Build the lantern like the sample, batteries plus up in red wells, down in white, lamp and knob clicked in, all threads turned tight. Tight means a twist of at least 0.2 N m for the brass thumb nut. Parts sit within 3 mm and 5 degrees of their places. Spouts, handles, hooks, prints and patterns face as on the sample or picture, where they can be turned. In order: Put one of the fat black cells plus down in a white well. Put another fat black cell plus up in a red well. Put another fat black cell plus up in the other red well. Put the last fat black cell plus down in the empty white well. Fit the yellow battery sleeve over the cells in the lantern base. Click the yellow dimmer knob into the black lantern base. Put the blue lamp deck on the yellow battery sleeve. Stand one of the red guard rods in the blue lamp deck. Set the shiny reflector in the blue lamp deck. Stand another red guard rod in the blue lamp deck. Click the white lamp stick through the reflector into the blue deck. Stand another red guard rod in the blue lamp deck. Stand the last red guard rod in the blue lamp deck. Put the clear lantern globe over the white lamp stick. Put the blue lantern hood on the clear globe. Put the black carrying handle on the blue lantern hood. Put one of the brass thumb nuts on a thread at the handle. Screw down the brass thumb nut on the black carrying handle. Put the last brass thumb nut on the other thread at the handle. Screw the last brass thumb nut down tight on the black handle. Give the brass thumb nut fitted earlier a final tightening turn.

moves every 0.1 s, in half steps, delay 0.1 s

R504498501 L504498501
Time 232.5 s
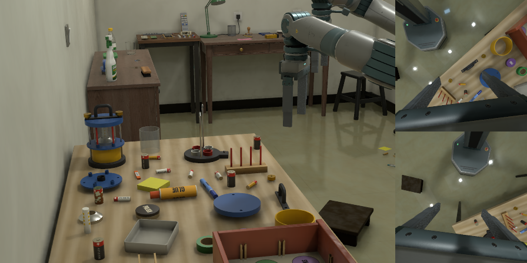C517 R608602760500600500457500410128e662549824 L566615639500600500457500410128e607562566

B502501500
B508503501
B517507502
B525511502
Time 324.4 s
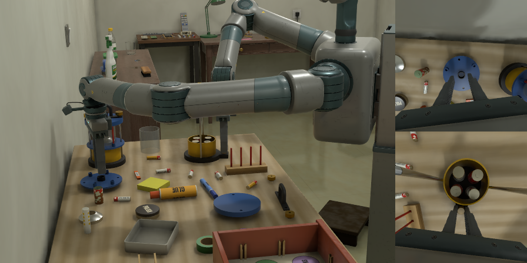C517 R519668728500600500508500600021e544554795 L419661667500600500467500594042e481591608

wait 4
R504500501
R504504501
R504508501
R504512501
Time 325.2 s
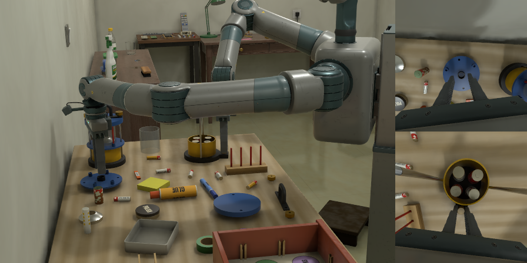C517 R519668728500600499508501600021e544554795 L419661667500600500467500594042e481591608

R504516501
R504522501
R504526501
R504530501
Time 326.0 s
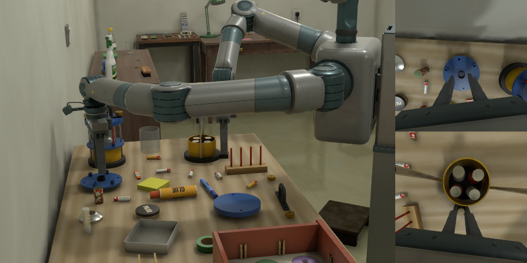C517 R519670728500600500508500600021e543556794 L419661667500600500467500594042e481591608

hold
hold
hold
hold
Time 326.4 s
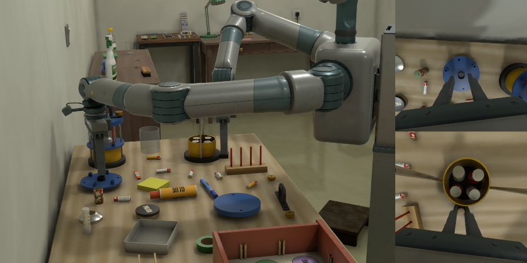C517 R519670728500600500508500600021e543556794 L419661667500600500467500594042e481592608

hold
R504500501500500500511 L504514501
L504530501
L504542501
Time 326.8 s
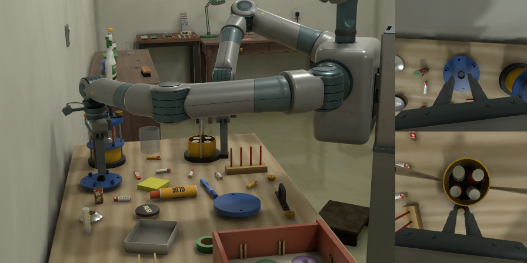C517 R519670728500600500508500600021e543556794 L419662667500600500467500594042e481592608

L503540503
L504528501
R504500501
L502502501
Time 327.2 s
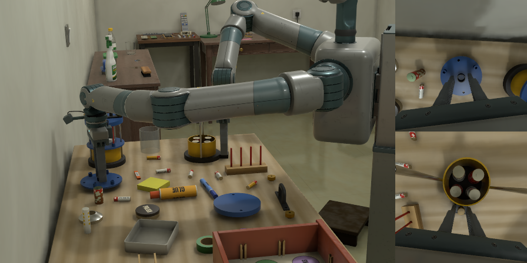C517 R519670728500600500508500600032e543555795 L419668667501600500467500594042e481595608

L502498501499500502460
L502498501500500500460
L502498501500500500475
hold
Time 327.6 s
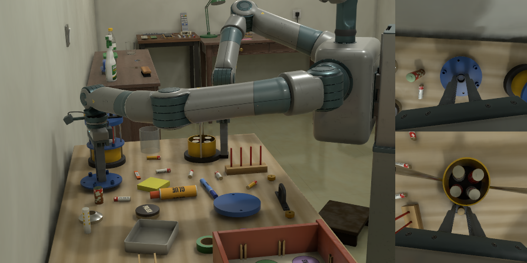C517 R519670728500600500508500600032e543555795 L419668667500600500467500594025e481595608

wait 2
R502488501 L504486501
R502472501 L504470501
R502438501 L504436501
R504406501 L504404501
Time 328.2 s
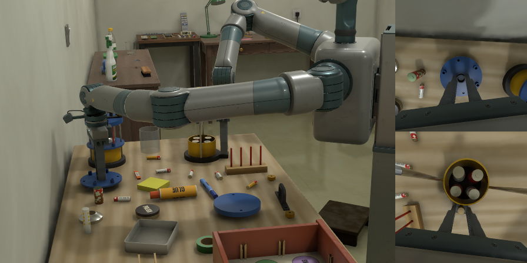C517 R519667728500600500508500600032e544555795 L419666667500600500467500594025e481595608

R504374501 L504370501e498438510
R504352501 L509350505500498500500e499426515
R504338501 L520340514500492500500e500420517
R505332504 L537344527500486500500e501424520
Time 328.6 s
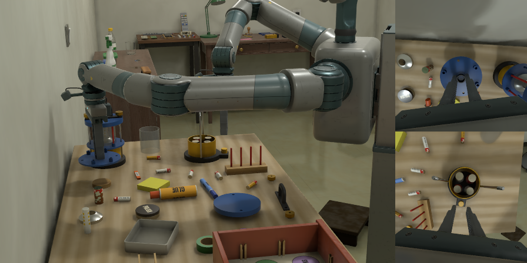C517 R519648728500600500508500600032e550544797 L419646667500600501466500594025e481586608

R515332512 L563364548498476499500e503434520
R527338523 L586388565498466499500e504446519
R548354542 L610420583498458499500e501462520
R570376563 L623448594500450500500e500472522
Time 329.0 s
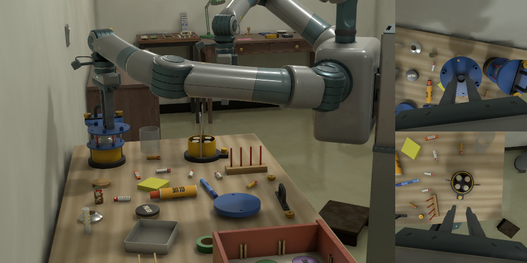C517 R521621730500600500508500600032e561531800 L429625675500600500453500589025e482575610

R592408584 L632470602501446498500e497480531
R609436602 L637484606501444498500e495484541
R619462610 L640490609501444498500e494486549
R619482610 L640494609501444498500e494482562
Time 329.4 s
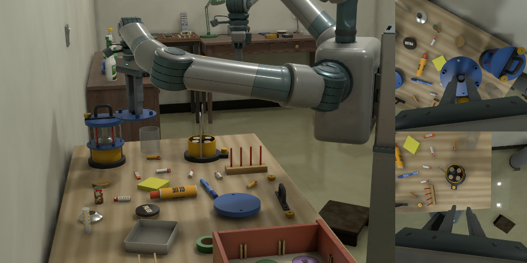C517 R535606743499600500508500600032e579525811 L449620691499600500430499571025e482570613

R603502595 L640494609501444498500e494480571
R583518574 L639494607501444498500e496476582
R553528546 L637496606501444498500e499474592
R529530524 L637496606501444498500e503470598
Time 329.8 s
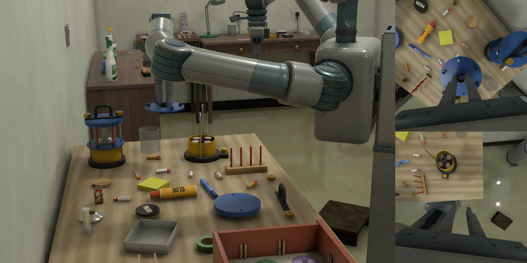C517 R551606758499600499508501600032e599529825 L472619708499600500411499546025e481566623

R512522509 L631500599501446498500
L623504592501450498500
L600514575501460498500
L576524555501470498500
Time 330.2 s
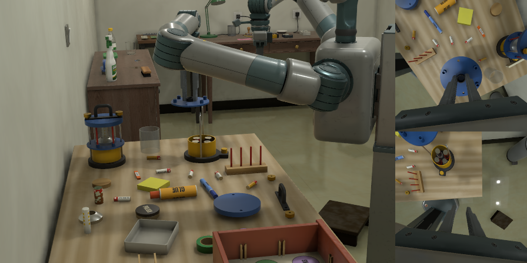C517 R553610760500600500508500600032e602532828 L492620724499600499402499518025e482561639

L546526530
L523524513503492499500
L507516503
hold
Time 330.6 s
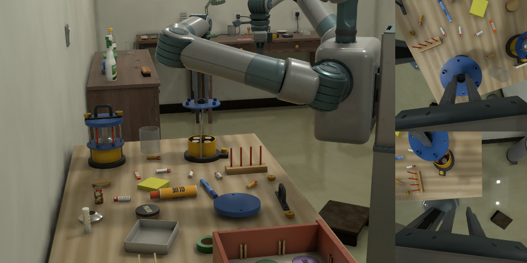C517 R553610760500600500508500600032e602532828 L500624730500600500400500508025e483562647

hold
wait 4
R500498496 L500498496
hold
hold
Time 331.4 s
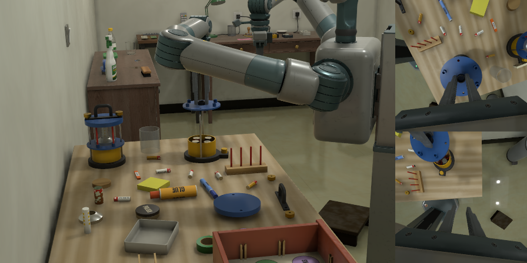C517 R553610760500600500508500600032e602532828 L500625730500600500400500508025e483563646

hold
R501500496 L501498496
hold
hold
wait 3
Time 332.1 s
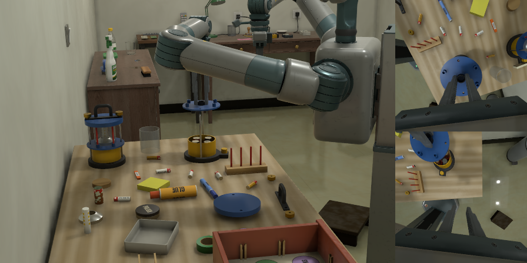C517 R553610759500600500508500600032e601532828 L499625729500600500400500508025e483563646

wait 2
L501500498
L501504498
L500508500
L501510498
L501512498
L501512498
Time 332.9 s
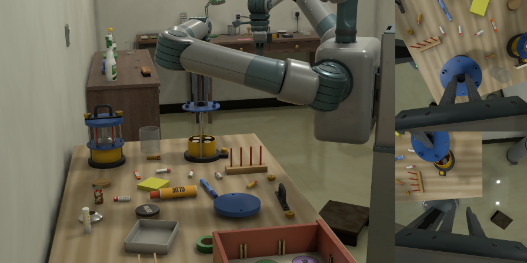C517 R553610759500600500508500600032e601532828 L499626729500600500400500508025e482564646

L501512498
L503512499
L503510499
L503510499
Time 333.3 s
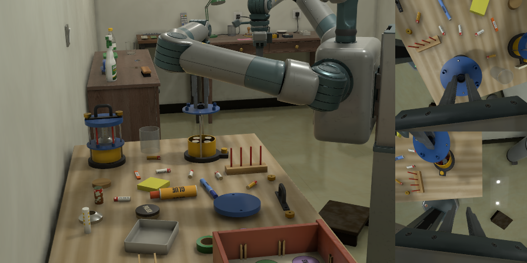C517 R553610759500600500508500600032e601532828 L499628729500600500400500508025e482565646

L501510498
L501512498
L501510496
L501506496
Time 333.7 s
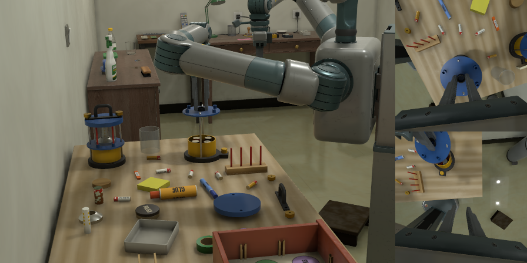C517 R553610759500600500508500600032e601532828 L499630730500600500400500508025e482566646

hold
hold
hold
L501516498e499506502
L501536498e497516503
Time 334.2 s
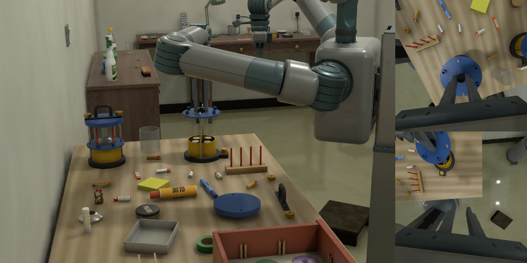C517 R553610759500600500508500600032e601532828 L499631729500600500400500508025e482567646

L501558498
L503572499
L503580499
L503580499
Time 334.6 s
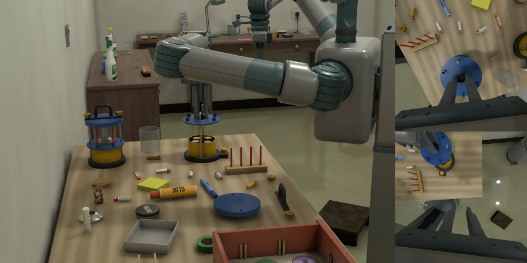C517 R553610759500600500508500600032e601532828 L499639729500600500400500508025e481570646

L501570498
L501558496
L501536496
hold
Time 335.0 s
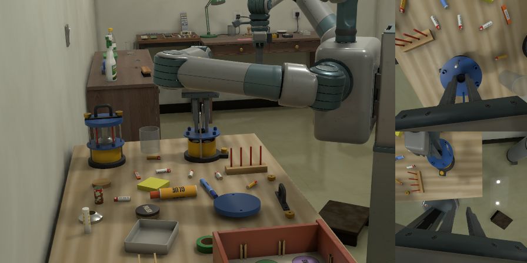C517 R553610759500600500508500600032e601532828 L499651730500600500400500508025e480578647

L503504499
hold
hold
hold
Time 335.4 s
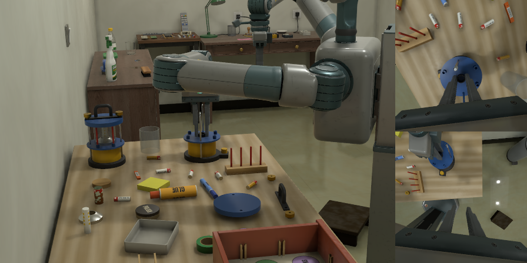C517 R553610759500600500508500600032e601532828 L499654729500600500400500508025e480580647

L501500498
L501502498
L501506498
L501508498
L501508498
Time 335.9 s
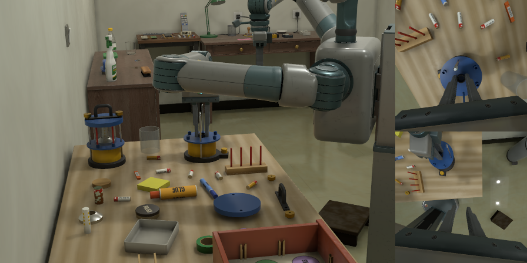C517 R553610759500600500508500600032e601532828 L499654729500600500400500508025e480580647

L501508498
L501498498
hold
hold
hold
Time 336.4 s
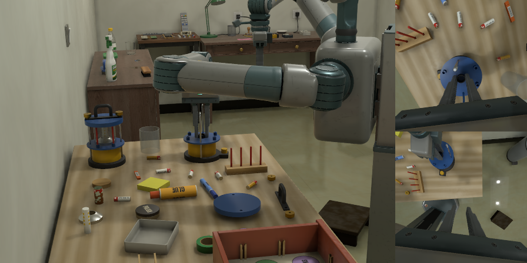C517 R553610759500600500508500600032e601532828 L499655730500600500400500508025e480581647

L503498497
hold
L503498497500500500511
hold
hold
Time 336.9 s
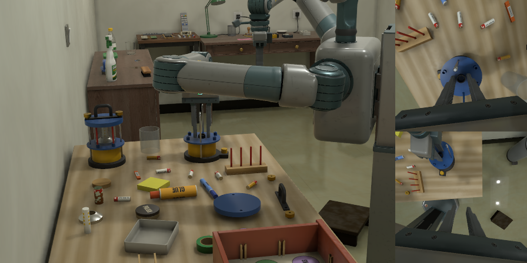C517 R553610759500600500508500600032e601532828 L499655729500600500400500508036e479581647

hold
L501492498
L501480498
L501456498
L501426498
R501500492 L500394496
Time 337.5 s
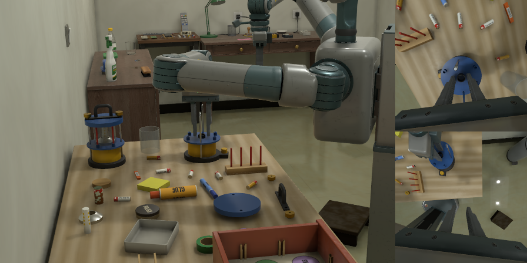C517 R553610759500600500508500600032e601532828 L499652729500600500400500508036e480579647

R500504483 L496368488
R500512461 L484364468500500500503e511424470
R497522435 L468380443e509436443
R495532406500500500497 L450412412500500500507e505460414
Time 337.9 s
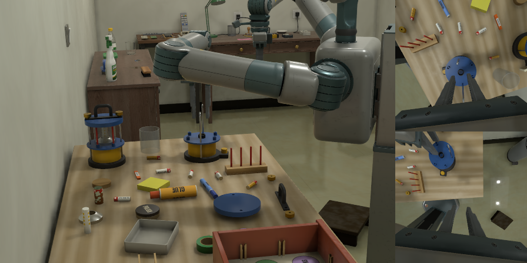C517 R553611757500600500508500600032e599531827 L498634728500600500400500508036e481569644

R493542379 L433448384e503484386
R491548362 L421474365500500500511
R493552352 L414490356
R491554349500500500496e376474360 L413496353498500499504
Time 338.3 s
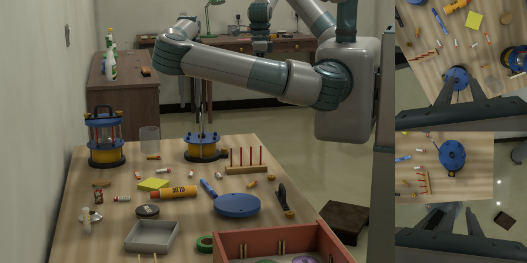C517 R551617741500600501508499600029e584525814 L488623712500600501400500508047e482564628

R494554348e380482349 L415498354
R492554347497500501500e391490343 L415498354498500499504
R493554350e402500343 L415498354
R494560359497500501497 L414500356499500502504
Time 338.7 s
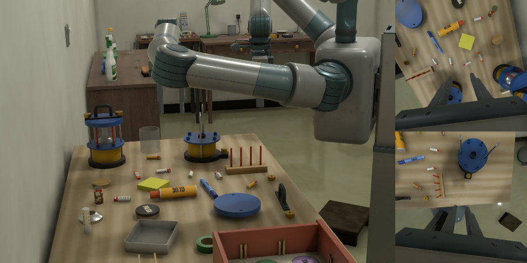C517 R549626716501600501508499600025e564521790 L474622689501600500400501508055e484568606

R495568374 L414500356
R497572402 L414498356499500502504e537520409
R497574435 L414498356e538516418
R498564465 L414498356497498501504e535514430
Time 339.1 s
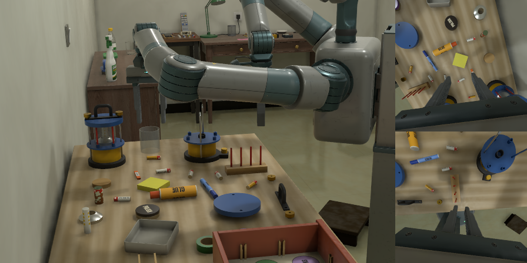C517 R548636695501600501508499600022e550523766 L459623666501600501400501509063e490572588

R502546484 L415498358e531514441
R501528496 L415496358499500502504e528516449
L414496356499500502500e525512458
L414498356499500502504e518508470
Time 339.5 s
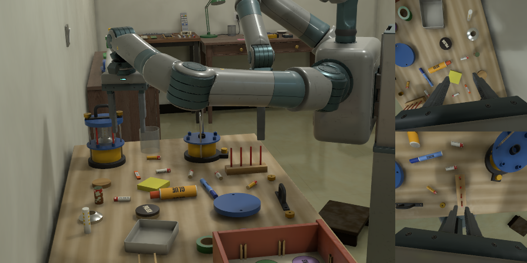C517 R548645691500600500508500600022e546527759 L444623643501600501400501508071e495574577

R502500501 L414502356
L419514364497500501503
L428538376
L442572401
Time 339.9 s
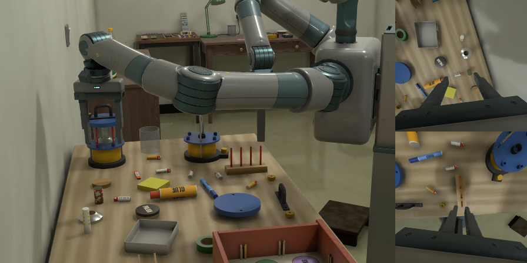C517 R548646691500600500508500600022e545528758 L430623619501600501400501508078e498575572

L458608430
L475632460499500504500e502550490
L487646482e504552489
L498638495
